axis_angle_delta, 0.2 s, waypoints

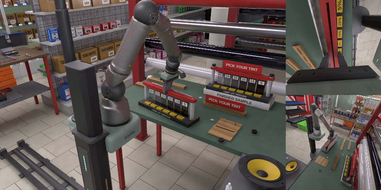R 391 -69 147, 3 24 -97, -99 12 0, 28. Base. Camera -654 -767 715, 69 58 -43, 63 -78 -4

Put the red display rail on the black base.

position: 0.0 0.0 -0.4; rotation: -0.80 -0.56 -0.20 0.1; gripper: 1.8
base: 0.0 0.1 0.0
